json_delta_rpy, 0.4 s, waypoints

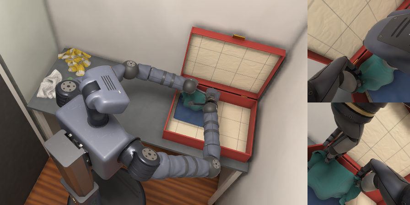R 711 -143 134, 40 12 -91, 79 47 40, 3, tips 15 37 125, 20 55 127, 4 55 126, -13 48 122, -28 49 109. L 665 -43 133, 0 9 -100, -95 -31 -3, 1, tips 16 -32 123, 21 -49 125, 2 -46 125, -13 -47 121, -28 -49 109. Base. Camera -253 -478 1484, 44 33 -83, 68 -73 7

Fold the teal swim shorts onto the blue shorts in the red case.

{"right": {"position": {"x": -19.5, "y": -10.0, "z": -19.3}, "rotation": {"roll": -0.1, "pitch": 0.0, "yaw": -0.1}, "grip": 0.00, "thumb": {"thumb_x": 4.3, "thumb_y": 34.1, "thumb_z": -16.1}, "index": {"index_x": -0.9, "index_y": -22.9, "index_z": -10.3}, "middle": {"middle_x": 1.1, "middle_y": -12.0, "middle_z": -6.0}, "ring": {"ring_x": 0.1, "ring_y": 0.1, "ring_z": 0.1}, "little": {"little_x": 0.3, "little_y": 0.7, "little_z": 0.0}}, "left": {"position": {"x": -20.8, "y": -8.4, "z": -19.8}, "rotation": {"roll": 0.1, "pitch": 0.2, "yaw": 0.0}, "grip": 0.00, "thumb": {"thumb_x": 2.8, "thumb_y": -29.7, "thumb_z": -12.8}, "index": {"index_x": -2.4, "index_y": 19.3, "index_z": -9.3}, "middle": {"middle_x": 2.2, "middle_y": 8.3, "middle_z": -4.9}, "ring": {"ring_x": 0.0, "ring_y": -0.4, "ring_z": 0.4}, "little": {"little_x": 0.1, "little_y": -0.4, "little_z": 0.0}}, "base": {"forward": -0.1, "left": 0.0, "turn_left": 0.0}}
